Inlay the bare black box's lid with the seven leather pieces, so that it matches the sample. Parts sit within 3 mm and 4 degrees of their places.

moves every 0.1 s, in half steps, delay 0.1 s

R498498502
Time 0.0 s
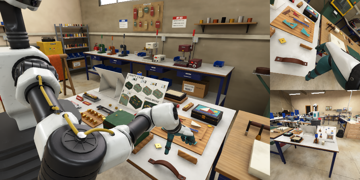C522 R545613373500600500581500559096t515488623i521606624m504606625r487607622l472604602e473550297

Rm500498500
Ri498500500m500481499r500489501l500498501
Ri496500500m500456485r500458494l502476507
Ri495500500m502446462r502437467l506446496
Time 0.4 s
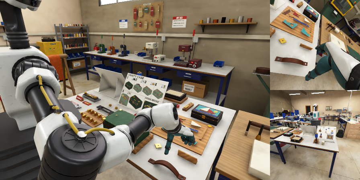C522 R545613373500600500581500559091t515488623i519605624m504582622r487588622l472597606e474550297

Rm502461457r503451448l507440468
Ri498500500m502484470r502479458l505463455
Rl501490466
Rm500499494
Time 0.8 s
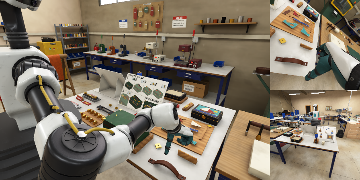C522 R545613373500600500581500559072t515488623i515605624m506544579r490539571l479538566e474550297

Rt500501500i500499500m500500496r500501495l500501494
R496490511502500498500t500512501i500489501m500500497
R490482526504500497500t500515501i500487501e492528503
R479468548507500495500t500513498i500485494e484576513
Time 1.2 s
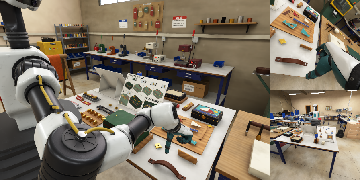C522 R544611374501600501581499559056t515498624i515595625m506544574r490540566l478539560e473551298

R468452569511502492500t500511492i500486486
R462440584513502490500t501512484i501487484
R459438593514502488500t501510485i501490489
R459438595514500488500t500511490i501490496
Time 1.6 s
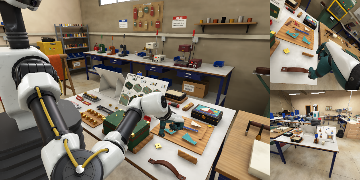C522 R538601389507599510581489557031t517514610i516576608m506544574r490540566l478539560e469579308

R463440590513500490500t500510497i500494499
R464446584513502490500t500508498i501495498m500500499r500500499l501501499
R467452576511502492500t500502500i500498500m501500500r500499500l501500500
R471460563509500493500m500500501r500499500
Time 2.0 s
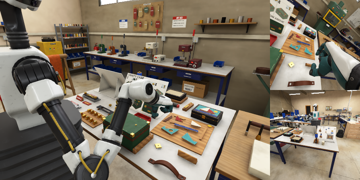C522 R531590406514597518581478555017t516524606i517569607m506544574r490540566l479539559e465603340

R480468545507500495500t501500500m500500501r500500501
R488482526t501503499i501495499m500500499r500501499l500500499
R494490511t501510497i502489496m500500497r500500497l500500498
R497496505t500502500i500498500m500500499r500500499l500501500
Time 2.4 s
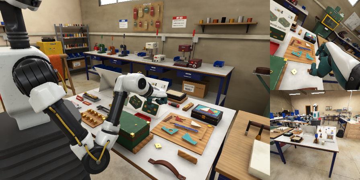C522 R529586412516596522580474554015t517525606i518566607m506544574r490540566l479539559e463607354

Rt500498501i499505501m500500501r500500501l500500501
Ri499507502
hold
hold
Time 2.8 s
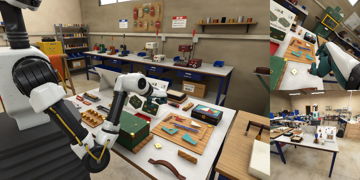C522 R529586412516596522580474554016t517525606i517569607m506544574r490540566l479539560e463607356

R496496503
R495494505
hold
hold
hold
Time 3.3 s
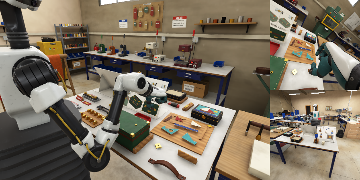C522 R528586413516596522580474554016t517525606i517569607m506544574r490540566l479539560e463608357

hold
B499501504
B498503511
B497505518
B496506524
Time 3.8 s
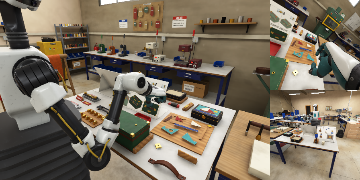C522 R527586416516596522579474556016t517525606i517569607m506544574r490540566l479539560e463608359

B495508530
B494510537
B493512543
B492513550
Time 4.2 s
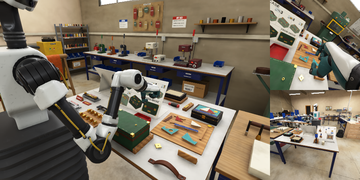C522 R519586433513596524572474564016t517525606i517569607m506544574r490540566l479539560e462608369

B491514555
B490515559
B489517564
B488518569
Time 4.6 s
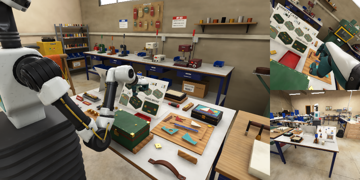C522 R504586457509596525560475576016t517525606i517569607m506544574r490540566l479539560e458608384

B487519572
B486520577
B486520580
B486521581
